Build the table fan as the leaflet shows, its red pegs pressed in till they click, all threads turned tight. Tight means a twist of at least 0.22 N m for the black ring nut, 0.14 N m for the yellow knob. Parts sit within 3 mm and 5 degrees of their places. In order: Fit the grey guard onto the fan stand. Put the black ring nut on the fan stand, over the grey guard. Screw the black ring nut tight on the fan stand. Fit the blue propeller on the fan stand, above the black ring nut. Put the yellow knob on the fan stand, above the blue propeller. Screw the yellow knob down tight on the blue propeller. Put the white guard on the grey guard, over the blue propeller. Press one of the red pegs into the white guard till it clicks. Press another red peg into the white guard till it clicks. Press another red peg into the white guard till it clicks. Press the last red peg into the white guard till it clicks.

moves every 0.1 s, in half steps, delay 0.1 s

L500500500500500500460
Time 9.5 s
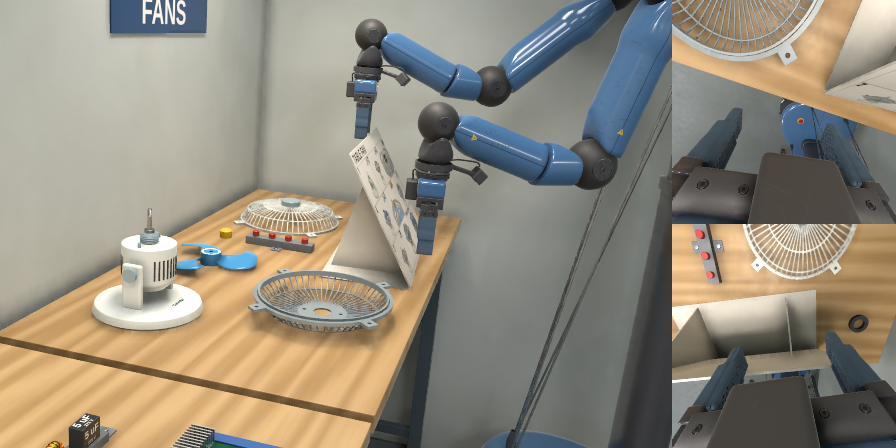C516 R519568692500600500512500599094e595534701 L547602584500600500512500599094e625559598

R498482500499500512500 L494500496500512500460
R492456500497500530500 L485500487500532500460
R492444498494500538500 L475502479500552500500
R492444498494500536500 L465504470500570500500
R494460500497500526500 L462506466500580500460
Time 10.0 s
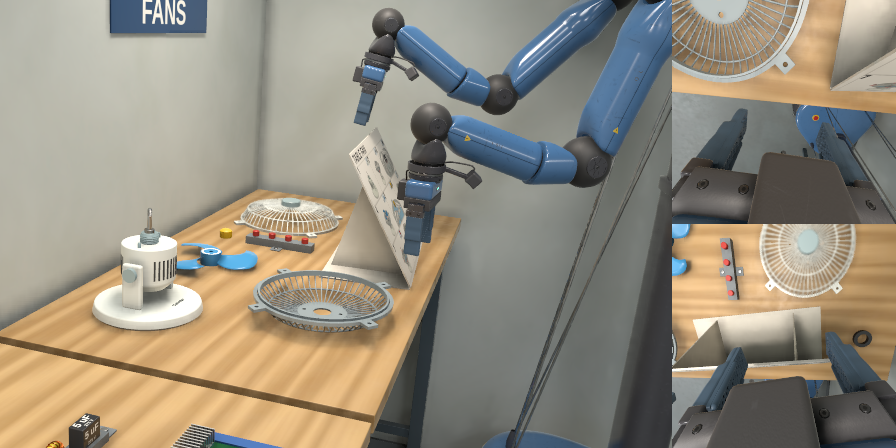C516 R517557691475597497511506599094e601540702 L542603580501600500548500588068e619557596

L458506466500584502468
L458508466500586502500
L459510468500588500500
R500498500 L473520479498570500500
L490534492498542502500
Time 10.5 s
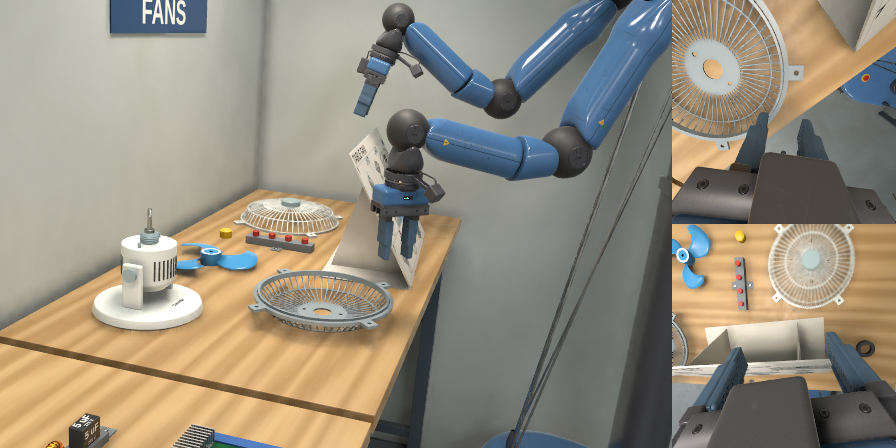C516 R516556691471596496511507599094e602541702 L532605572500600500594499534036e610553592

L502530500500520502500
L504512500
R502500500 L502502500500500500500
hold
hold
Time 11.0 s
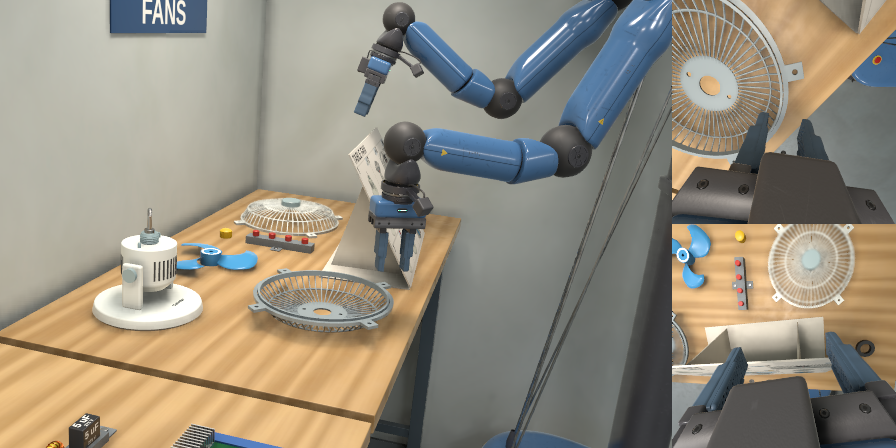C516 R517555691471596496511507599094e602541702 L532610571500600500598500521036e609553591

L500512500
L500532500
L500546500
L500548500
L500542500
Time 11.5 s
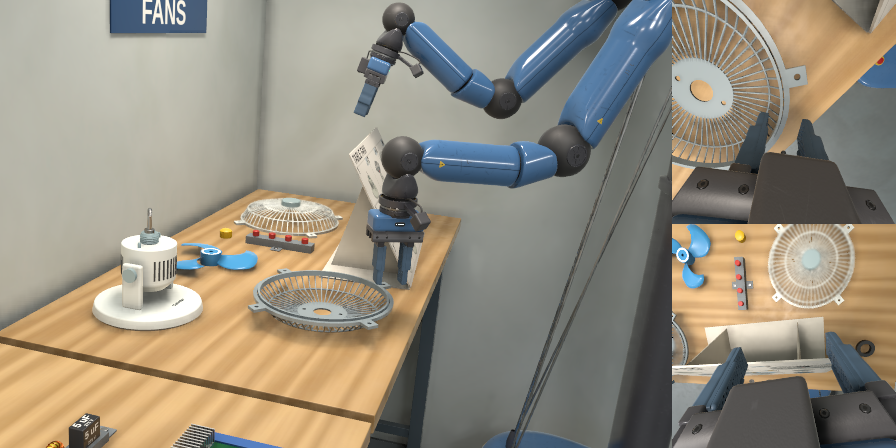C516 R517555691471596496511507599094e602541702 L531618571500600500598500521036e608552591

L500530500
L500516500
L500506500
hold
L500498500500500500464
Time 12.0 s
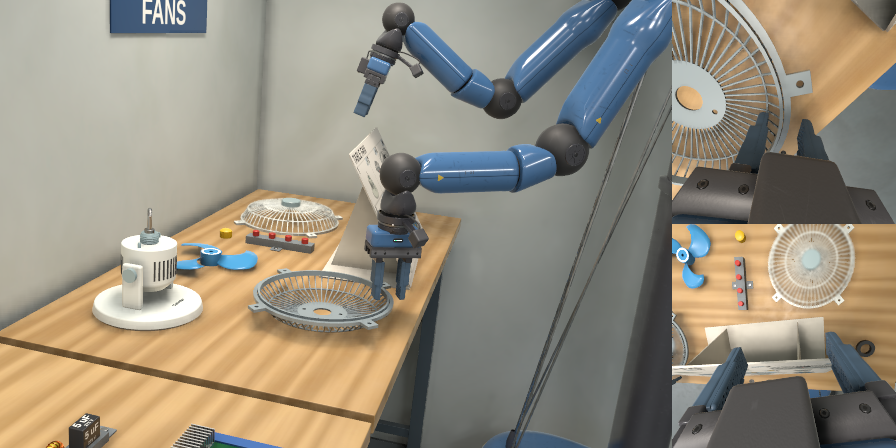C516 R517555691471596496511507599094e602541702 L531624571500600500598500521036e608552591

hold
hold
hold
hold
L502500500
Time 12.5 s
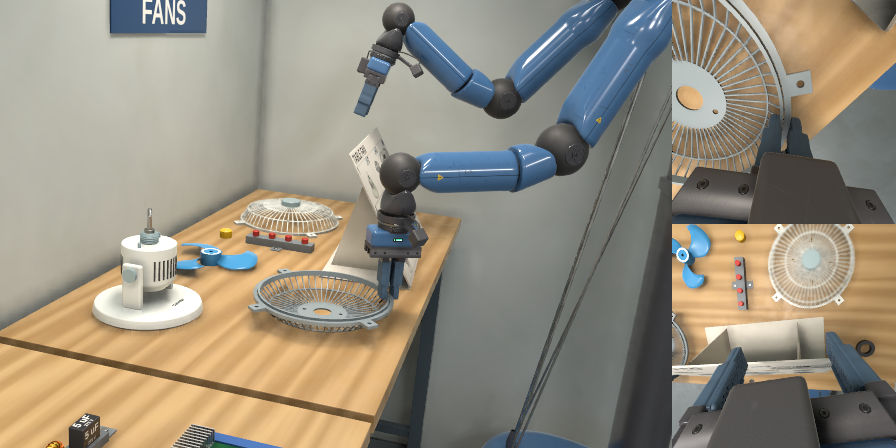C516 R517555691471596496511507599094e602541702 L531624571500600500598500521011e607552591

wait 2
L500496500
L500472500
L500444496500496500500
L505438474498480502500
L508444450498462502500
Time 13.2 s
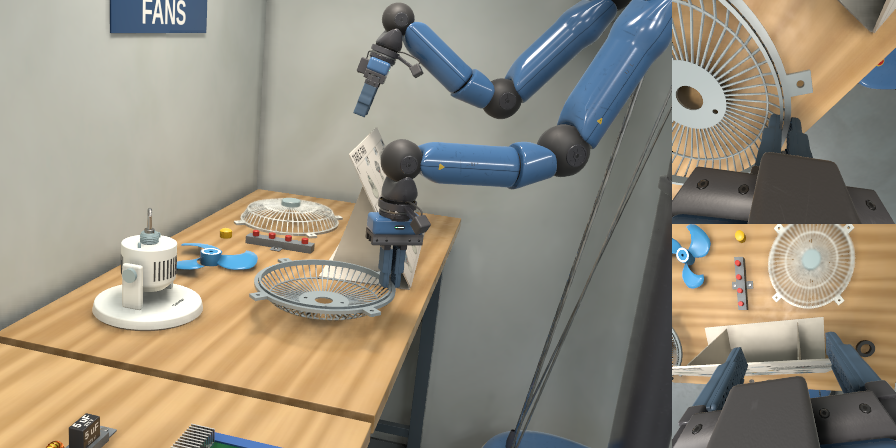C516 R517556691471596496511507599094e602541702 L531616570500600500597500524011e608552591

L511452438500454500500
L511456436500452500500
L509456436500452502500
L509456438500454502500
L511456438498454502500
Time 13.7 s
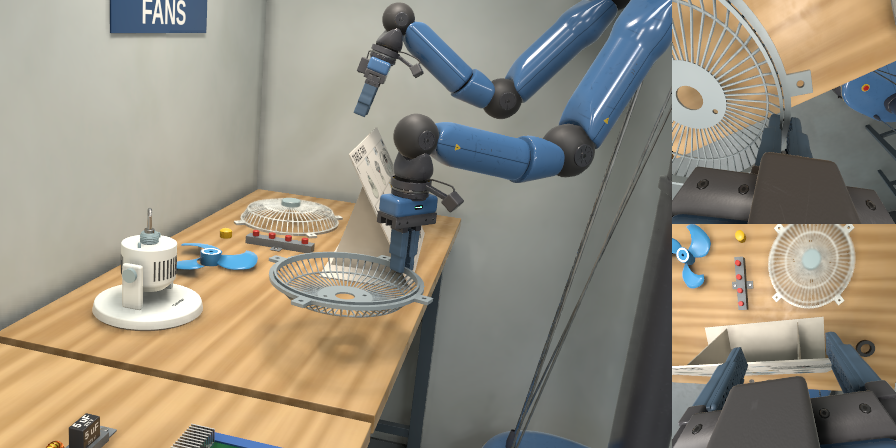C516 R517555691471596496511507599094e602541702 L534603553500600500577500564011e608551585

L511456438498452502500
L511456438500452500500
L511458438500454500500
L511458438498454502500
L511456438498454502500
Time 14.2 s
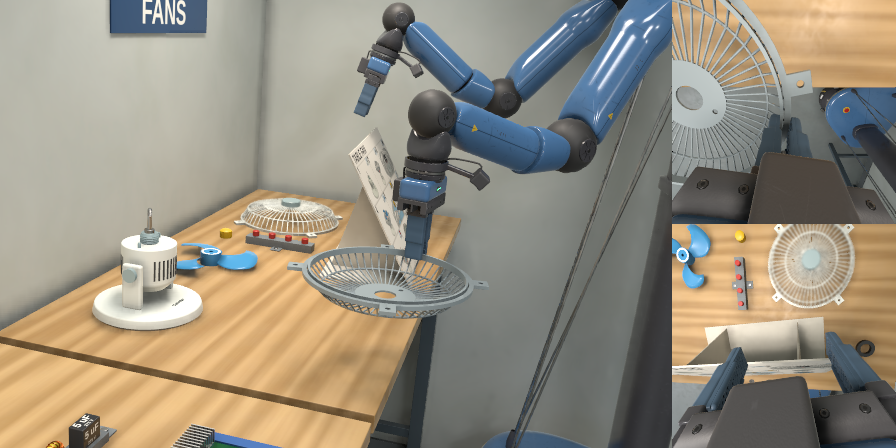C516 R517555691471596496511507599094e602541702 L537592536500600500540500592011e605548577

L511456438500454500500
L511456438500452502500
L511456438498452502500
L511456438498454500500
L511456438500454500500
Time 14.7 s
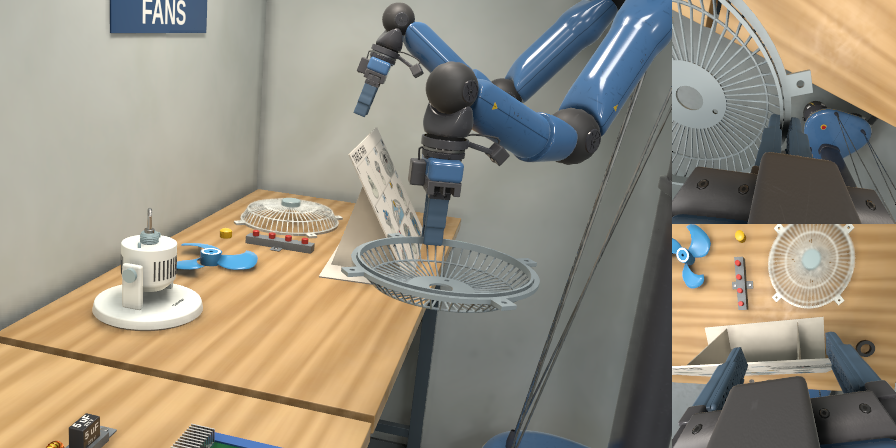C516 R517555691471596496511507599094e602541702 L540580518499600499494501600011e602542567

L511456438498454502500
L511456438498454502500
L511456438498454502500
L511456438498452502500
L511456438500452500500
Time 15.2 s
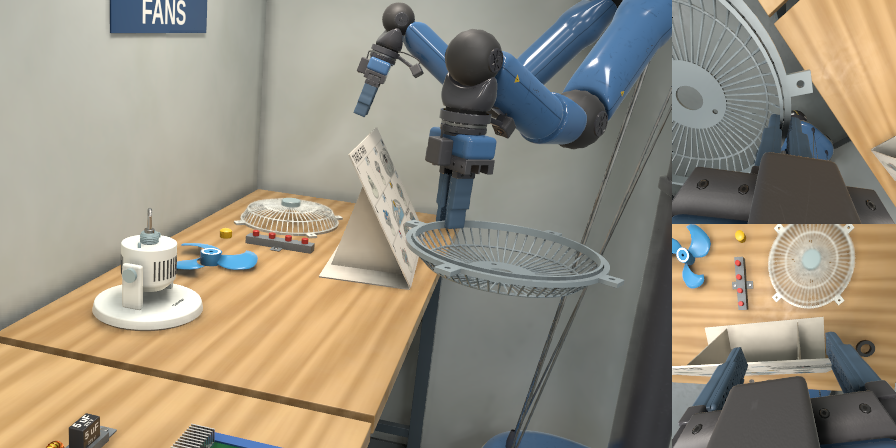C516 R517555691471596496511507599094e602541702 L543568501498600498451500587011e600534556

L511460446500458500500
L508468456498468502500
L505482476498482500500
hold
hold
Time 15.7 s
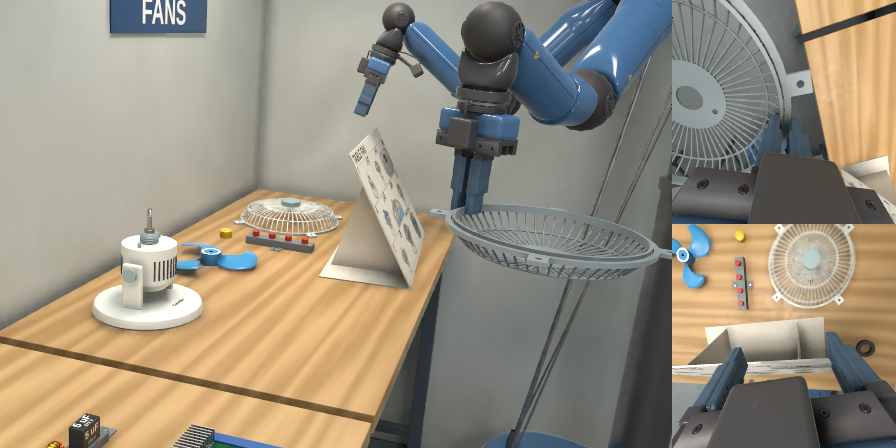C516 R517555691471596496511507599094e602541702 L545560490498600498427500568011e598525547

hold
L500498500500500500500
B501501497
B504505489
B509510476
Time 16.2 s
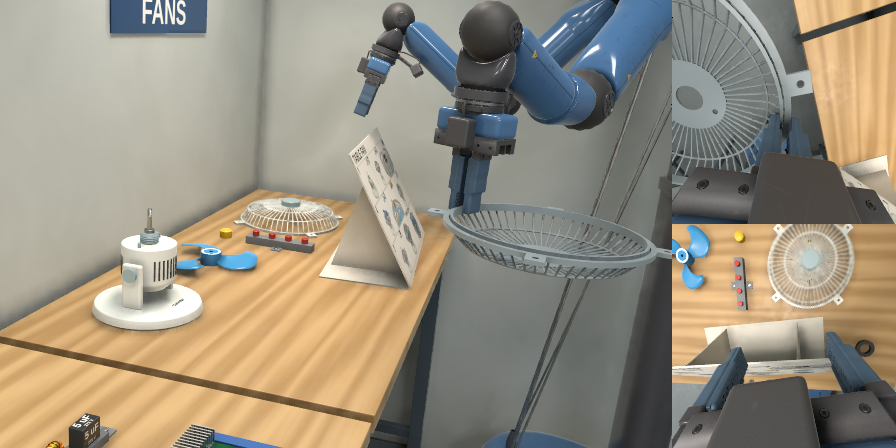C516 R517555692471596497511507599094e602541702 L544560490498600498427500569011e597525547

B515516463
B520520453
B523523444
B526526437
B529528431
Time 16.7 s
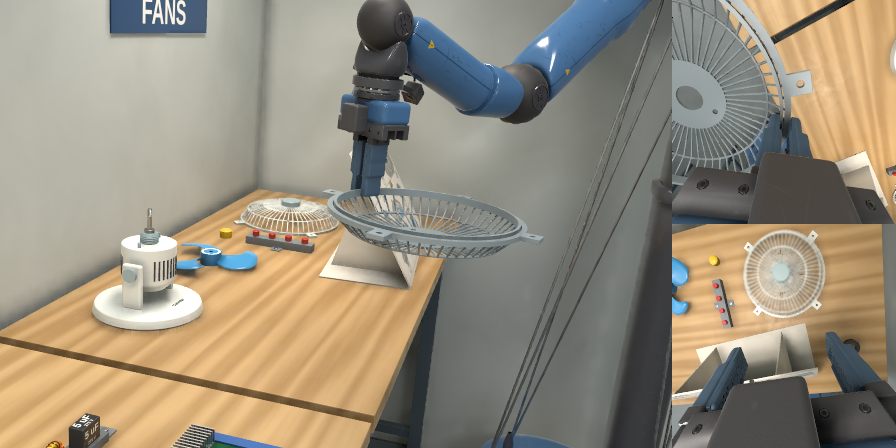C516 R514555710470596502528507596094e600541704 L506560506498600499440499580011e573525552

B530529427
B530530426
B530530426
B529528429
B526526435
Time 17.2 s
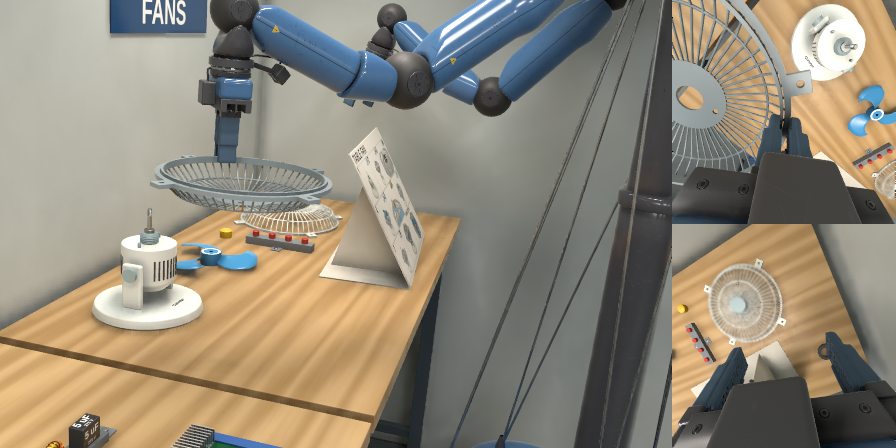C516 R517555739472596510554507584094e598541710 L452560546497600499465500594011e529525572

B523523443
B520520451
B515516461
B510511472
B505506485
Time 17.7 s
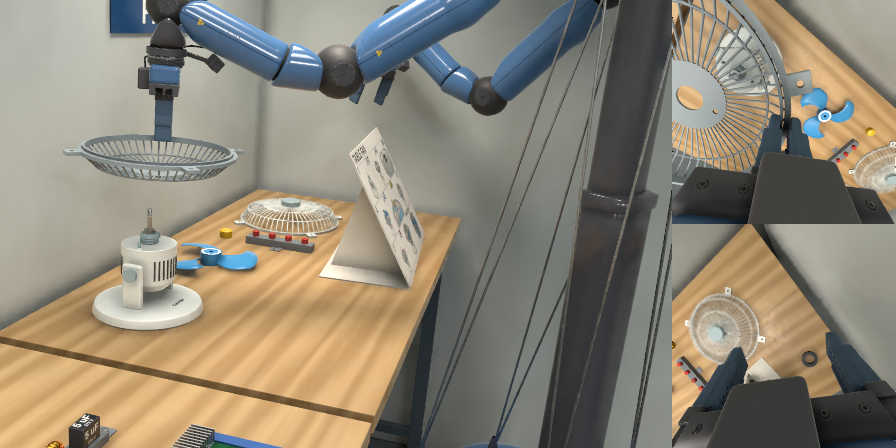C516 R523556759475596515569507572094e598541714 L422560582498600500484500599011e501525594

hold
hold
hold
hold
hold
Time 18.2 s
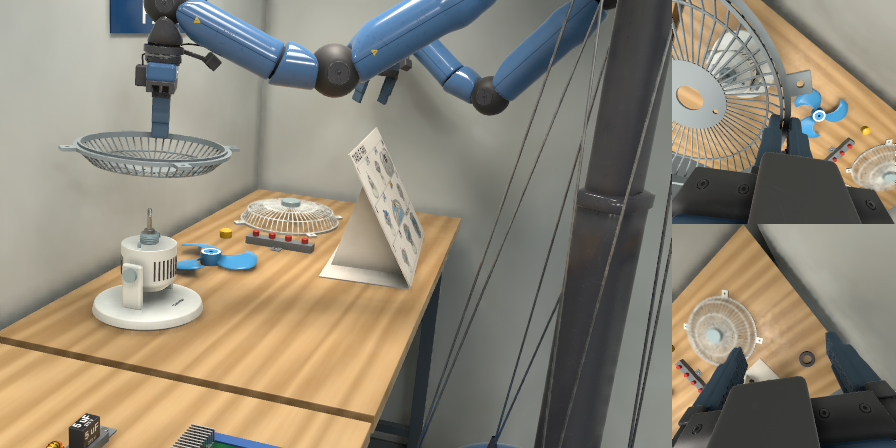C516 R525555760475595515570507571094e598541715 L422560584497600500485500599011e498525597

hold
R498504501 L498504501
R502514499e500516500 L502514499e500516500
R503528498e500532500 L503526498e500532500
R502536499e498538501 L502534499e500538500
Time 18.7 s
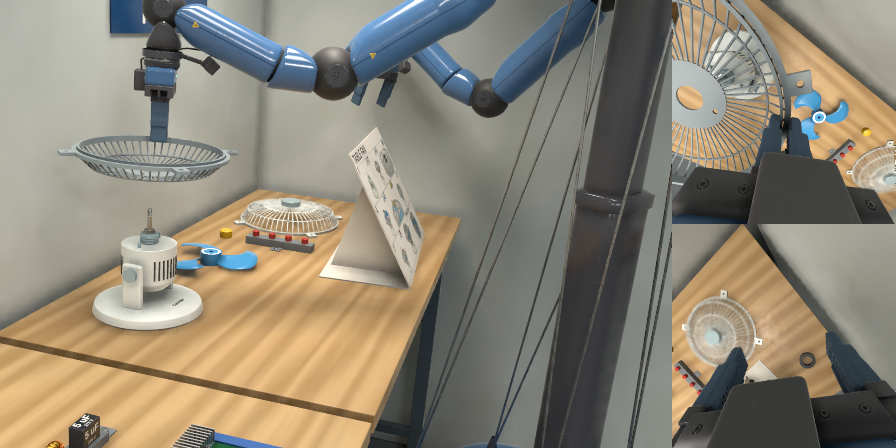C516 R525558760475596515570507571094e598542715 L421563585497600500485500599011e498526597

R500530500e498532501 L500528500e500532500
R500516503e498518501 L500516500e500518500
L500502500
hold
R503500498
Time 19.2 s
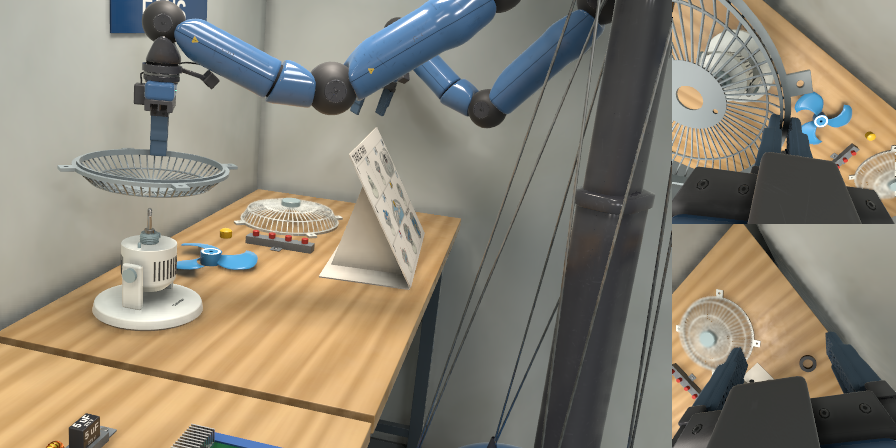C516 R524563760475596515570507571094e598549715 L421568585497600500485500599011e498533597

hold
hold
L498512501499500498500
L495526504499500496500
L495532504
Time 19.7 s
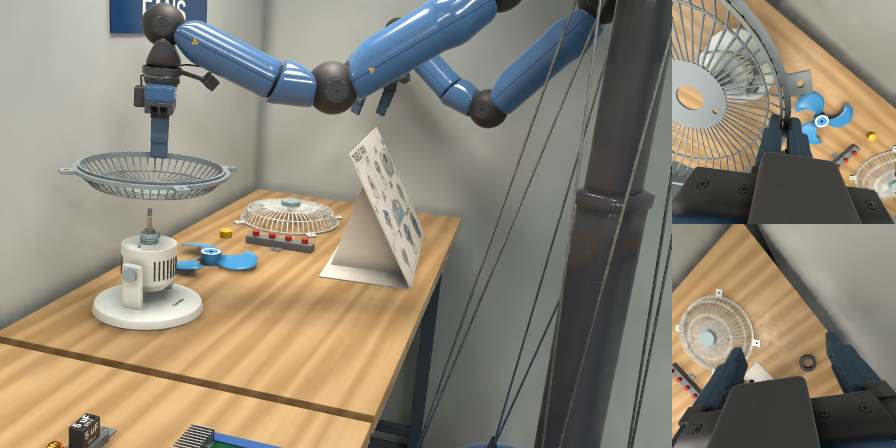C516 R525563760475596515570507571094e598549715 L421570585498600500485500599011e498533597

L498530501
L503520500500500500500
hold
hold
L500498500
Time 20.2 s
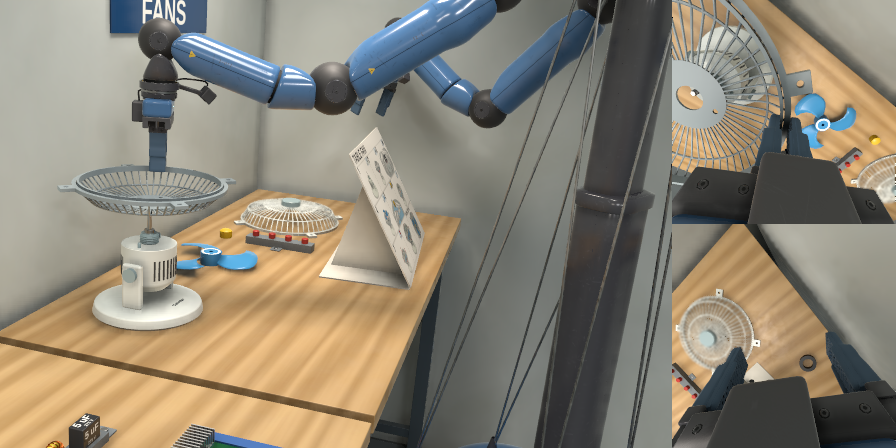C516 R525563760475596515570507571094e598549715 L421575585499600500485499599011e498533597

hold
L499516498499500498500
L496538495499502498500
L499550496
L500552497
L502544499
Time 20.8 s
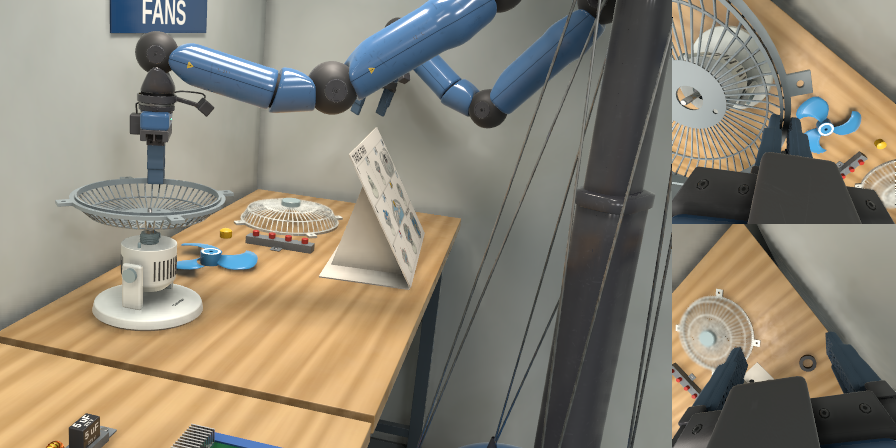C516 R525564760475596515570507571094e598549715 L420583584500600500486500599011e498533597

L502530499
L500524500
L500522500
L500514500
hold
